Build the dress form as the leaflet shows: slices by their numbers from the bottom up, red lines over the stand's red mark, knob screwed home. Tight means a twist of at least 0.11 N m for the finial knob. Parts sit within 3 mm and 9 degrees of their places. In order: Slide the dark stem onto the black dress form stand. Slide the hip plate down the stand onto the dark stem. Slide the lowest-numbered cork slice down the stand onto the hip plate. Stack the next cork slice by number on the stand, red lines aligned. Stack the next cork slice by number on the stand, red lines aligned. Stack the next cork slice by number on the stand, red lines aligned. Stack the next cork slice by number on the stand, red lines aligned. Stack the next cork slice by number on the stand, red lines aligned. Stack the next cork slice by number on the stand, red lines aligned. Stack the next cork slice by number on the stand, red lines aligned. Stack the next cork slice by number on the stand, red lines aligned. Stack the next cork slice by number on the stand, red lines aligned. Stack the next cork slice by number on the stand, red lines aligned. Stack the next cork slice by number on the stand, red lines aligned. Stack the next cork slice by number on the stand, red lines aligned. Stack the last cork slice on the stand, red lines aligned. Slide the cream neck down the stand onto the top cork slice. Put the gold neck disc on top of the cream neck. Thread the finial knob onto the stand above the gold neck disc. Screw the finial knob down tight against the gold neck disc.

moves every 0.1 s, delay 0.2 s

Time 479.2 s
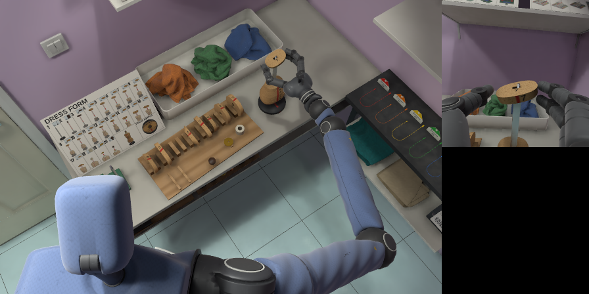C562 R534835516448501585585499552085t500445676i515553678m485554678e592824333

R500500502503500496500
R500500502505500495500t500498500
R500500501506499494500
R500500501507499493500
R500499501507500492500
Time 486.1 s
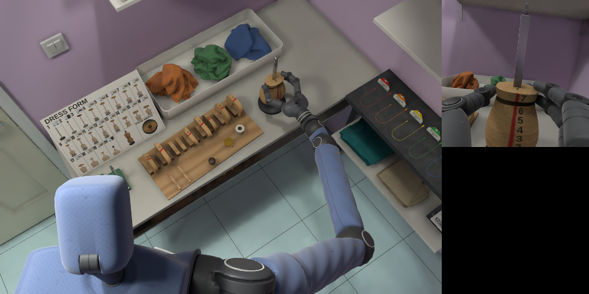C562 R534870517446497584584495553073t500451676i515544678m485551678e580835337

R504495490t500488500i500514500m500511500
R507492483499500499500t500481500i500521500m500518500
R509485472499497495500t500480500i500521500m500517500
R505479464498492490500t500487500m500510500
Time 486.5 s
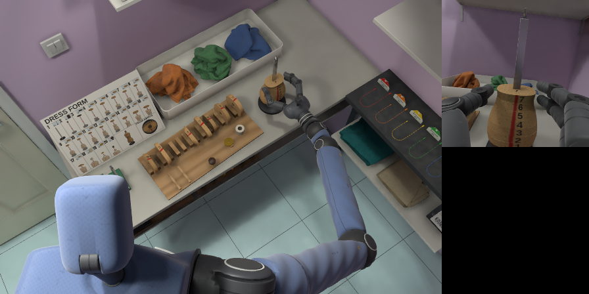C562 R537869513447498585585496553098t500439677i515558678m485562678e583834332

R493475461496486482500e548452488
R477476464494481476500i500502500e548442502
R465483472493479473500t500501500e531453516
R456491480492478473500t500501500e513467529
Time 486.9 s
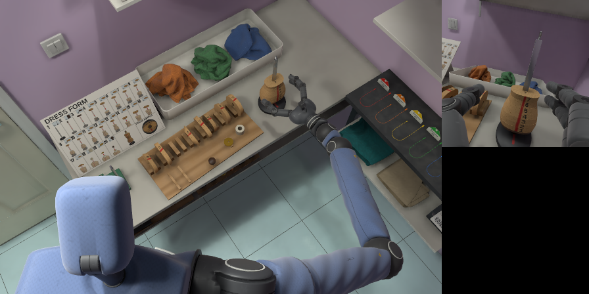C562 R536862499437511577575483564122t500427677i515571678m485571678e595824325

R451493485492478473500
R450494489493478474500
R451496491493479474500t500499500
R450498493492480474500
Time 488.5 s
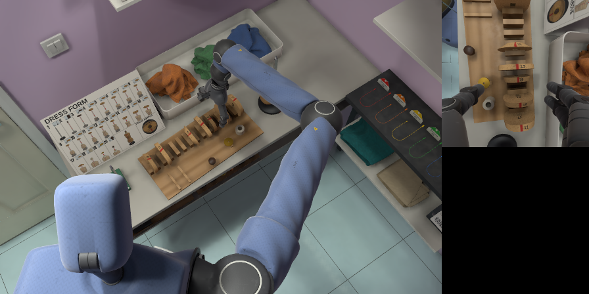C562 R467879490488599498445495584122t500427677i515572678m485571678e546766414

R498505499
R499501499500499499500
hold
hold
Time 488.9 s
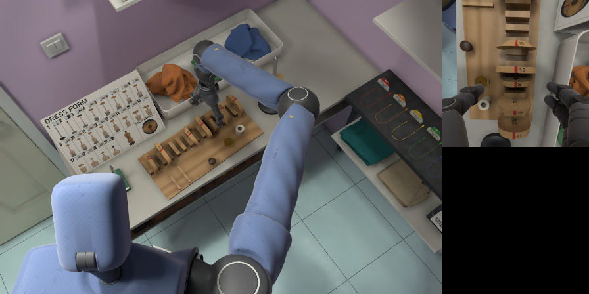C562 R464883491495600497442500582122t500427677i515572678m485571678e538764418

hold
hold
R498509498t500502500i500498500m500499500
R498521497t500510500i500489500m500491500
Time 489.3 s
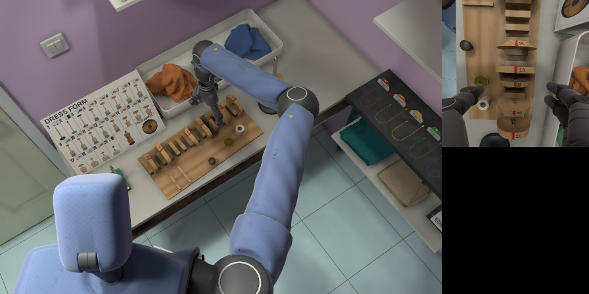C562 R464883491496600497442500581122t500427677i515572678m485571678e537764418

R498534497t500512500i500488500m500489500
R497538499t500510500i500488500m500489500
R498533498t500506500i500488500m500489500
R499521499t500504500i500488500m500489500
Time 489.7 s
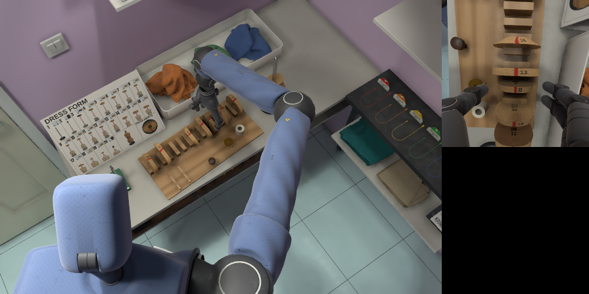C562 R463895491496600496442501581100t500438677i515560678m485561678e533771417

R499509499t500505500i500488500m500489500
Rt500507500i500489500m500488500
Rt500508500i500501500m500495500
R500499499t500498500i500499500m500500499
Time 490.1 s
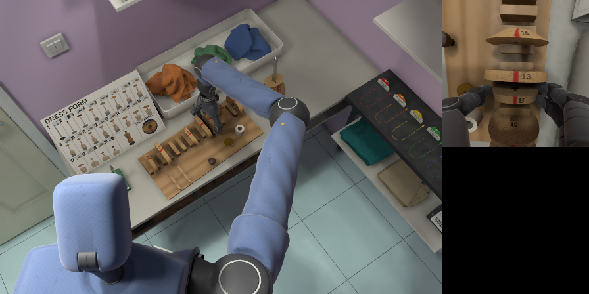C562 R463901491496600496442500581084t500443677i515548678m485550678e532775417

Rt500501500i500498500m500498500
Rt500503500i500494500m500495500
Rt500505500
Rt500506500i500493500m500494500
Rt500507499m500494499
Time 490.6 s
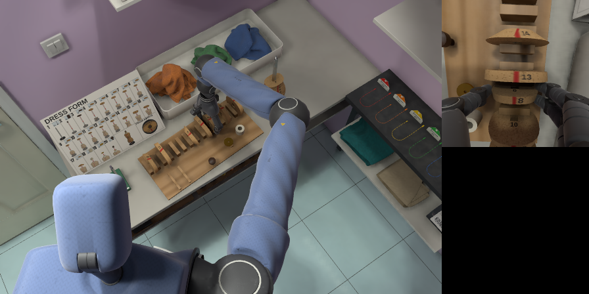C562 R463901491495600497442500581080t500444677i515546678m485547678e532775417

Ri500494499
Rt500507500m500492499
hold
hold
hold
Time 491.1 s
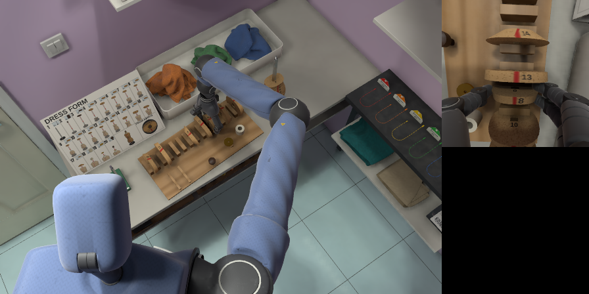C562 R463901490496600497441500581077t500445677i515542678m485547678e532775417

R499495499
R499491500e498494502
R499479500i500499500
R500466500
R502451500501502502500
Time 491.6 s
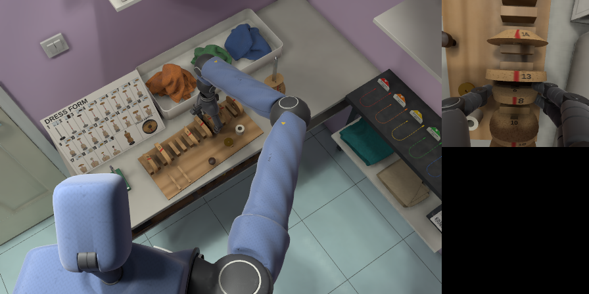C562 R463900490496600497441500581076t500445677i515541678m485547678e532774417

R506444501501504505500
R515439505502508511500e544477487
R524441508502513517500
R532445511503517521500
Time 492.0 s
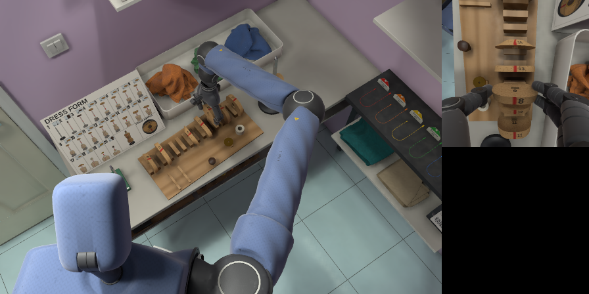C562 R466876492488599500447494584076t500445677i515541678m485547678e546763415

R534451512504518524500
R536452513505519526500
R537449514506521528500e563518445
R539448514506522530500e558522441
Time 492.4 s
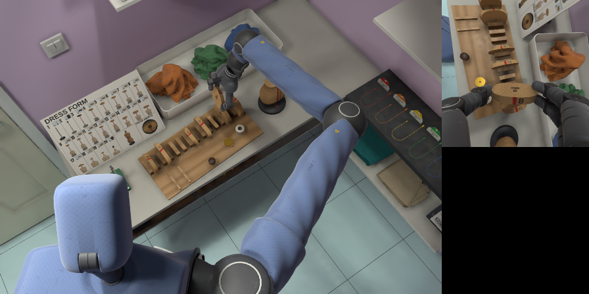C562 R477857497463593509470479593076t500445677i515541678m485547678e567762404

R542449515506523531500e552526437
R545451516507524532500
R546455517508524533500
R546461517508524532500e528537441
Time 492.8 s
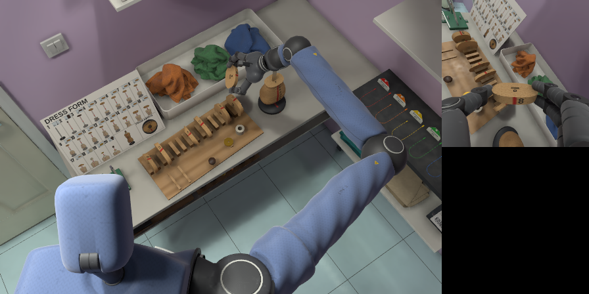C562 R496833506434567535517468593076t500445677i515541678m485547678e596772375

R545470515507523530500e520536446
R543477513507522529500e512539450
R541490509507521527500
R539502507507520525500
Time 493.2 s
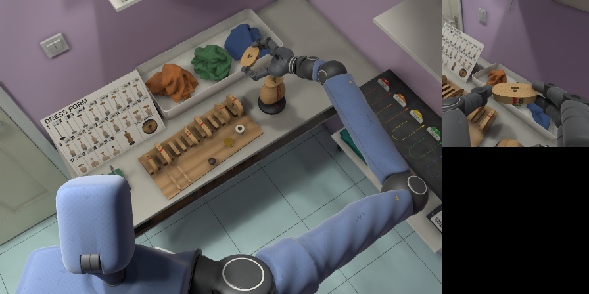C562 R514819513429534561557478579076t500445677i515541678m485547678e606786354

R536511504507518523500
R531519502506516521500
R525523501505514517500
R514519500503509511500
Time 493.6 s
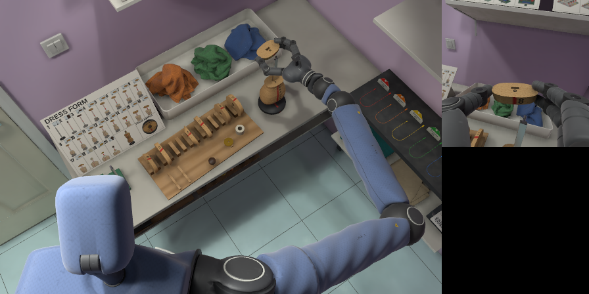C562 R530821517439508579579495561076t500445677i515541678m485547678e604803340

R505511499502505505500
R501504499
Re499502501
hold
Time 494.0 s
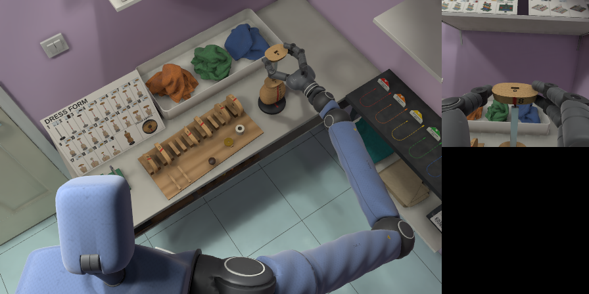C562 R535827517445501584584502555076t500445677i515541678m485547678e601811336

hold
hold
hold
R499500500
R500501500500499499500
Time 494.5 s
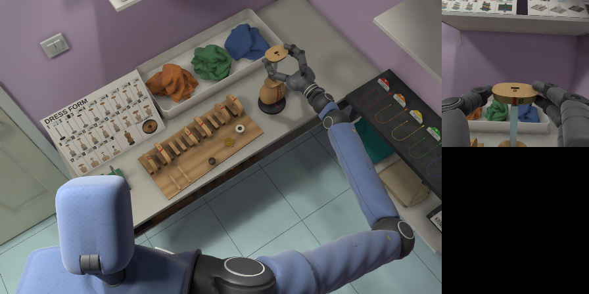C562 R535827517446501584584502554076t500445677i515541678m485547678e601811336

R500503500
R499504500499500499500
R498506499
R498504499
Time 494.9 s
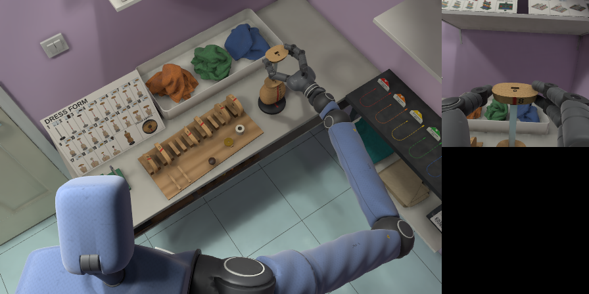C562 R535829517445501583583501555076t500445677i515541678m485547678e601811337

R499504499
R498504499
R498504499
R498504499
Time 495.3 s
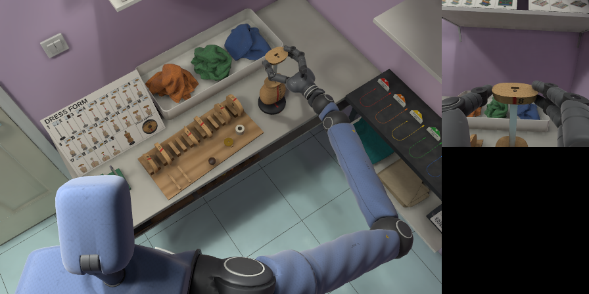C562 R535831517445502584584501555076t500445677i515541678m485547678e601811337

R499504499
R499504499
R499503499
R498502499
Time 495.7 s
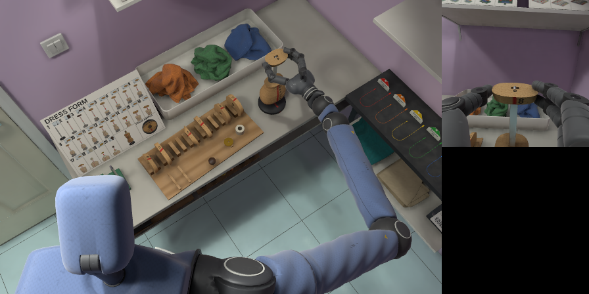C562 R535834517445502584584501555076t500445677i515541678m485547678e600812337

R498501499
hold
hold
R499505499
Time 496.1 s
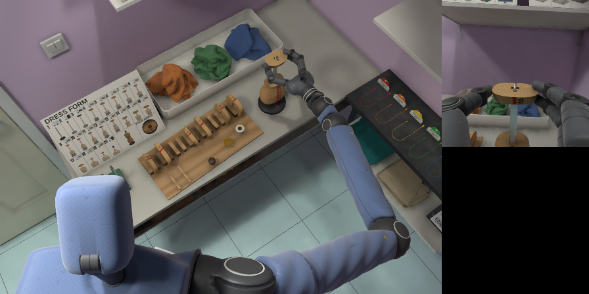C562 R535835517445502584584501555076t500445677i515541678m485547678e599813337

R499513499e495504504
R499527499e491509505
R499538499e487513506
R498547499e483518506
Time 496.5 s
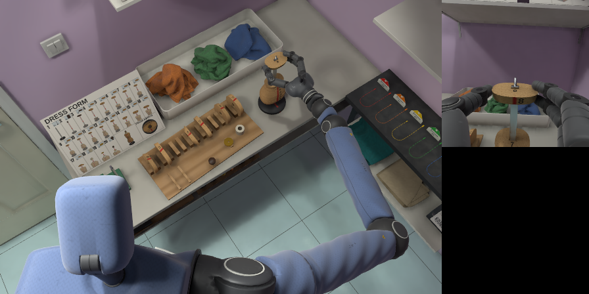C562 R535839517445502584584501555076t500445677i515541678m485547678e598814337

R498545499e482518507
R499538499e485515507
R499527499
R499516499
